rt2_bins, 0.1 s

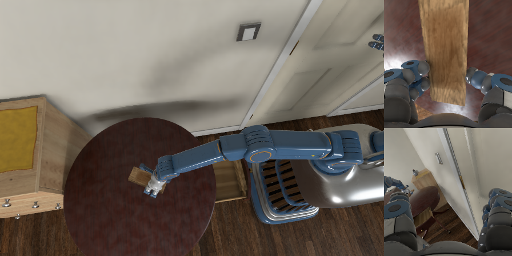R 392 -112 1186, 39 92 -7, 82 -38 -43, 115, tips 0 -72 116, 15 70 117, -15 70 117. L 56 869 912, -4 37 -93, 86 -46 -22, 49, tips 0 35 108, 15 -35 112, -15 -39 112. Camera -98 735 1890, 36 -6 -93, -16 -99 0

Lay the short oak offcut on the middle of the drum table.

0 128 128 128 128 128 128 0 128 128 128 128 128 128 128 128 128 128 129 128 128 128 128 179 128 129 129 128 128 128 128 128 128
